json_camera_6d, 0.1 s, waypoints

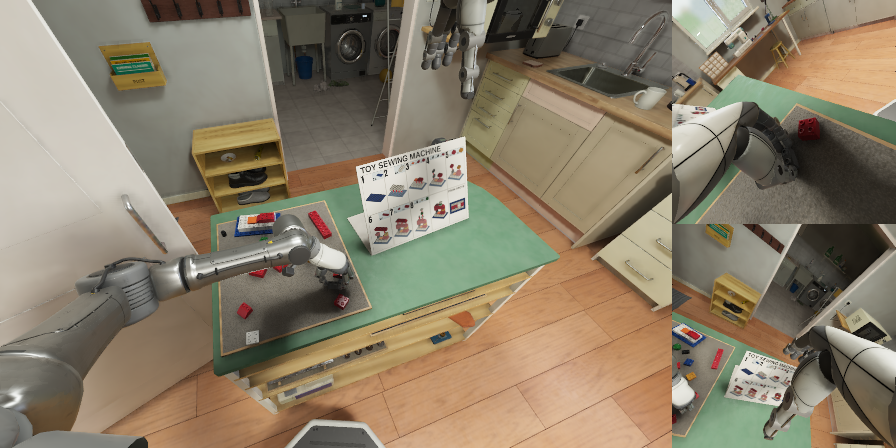R 168 -230 404, 0 67 74, -11 -74 67, 104, tips 9 -10 133, 25 112 135, 6 113 135, -11 113 131. L -7 176 789, 0 67 74, -100 -4 4, 29, tips 15 -27 134, 26 -71 136, 7 -72 136, -11 -44 71. Base. Camera 736, 0 -67 -74
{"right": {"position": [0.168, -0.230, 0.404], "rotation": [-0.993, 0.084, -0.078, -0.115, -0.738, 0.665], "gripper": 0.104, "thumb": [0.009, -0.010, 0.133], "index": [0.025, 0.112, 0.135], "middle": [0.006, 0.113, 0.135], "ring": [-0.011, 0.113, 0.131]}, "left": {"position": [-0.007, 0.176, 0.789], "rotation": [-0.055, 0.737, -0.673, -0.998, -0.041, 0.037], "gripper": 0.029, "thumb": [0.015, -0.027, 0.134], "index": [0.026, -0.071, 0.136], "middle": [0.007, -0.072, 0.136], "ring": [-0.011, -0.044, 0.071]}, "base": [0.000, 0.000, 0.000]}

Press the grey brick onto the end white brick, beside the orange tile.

{"right": {"position": [0.168, -0.230, 0.405], "rotation": [-0.994, 0.077, -0.073, -0.106, -0.735, 0.670], "gripper": 0.104, "thumb": [0.009, -0.010, 0.133], "index": [0.025, 0.112, 0.135], "middle": [0.007, 0.113, 0.135], "ring": [-0.011, 0.113, 0.131]}, "left": {"position": [-0.012, 0.166, 0.785], "rotation": [-0.047, 0.736, -0.675, -0.999, -0.033, 0.033], "gripper": 0.012, "thumb": [0.016, -0.045, 0.129], "index": [0.025, -0.062, 0.133], "middle": [0.007, -0.064, 0.132], "ring": [-0.011, -0.044, 0.066]}, "base": [0.000, 0.000, -0.001]}
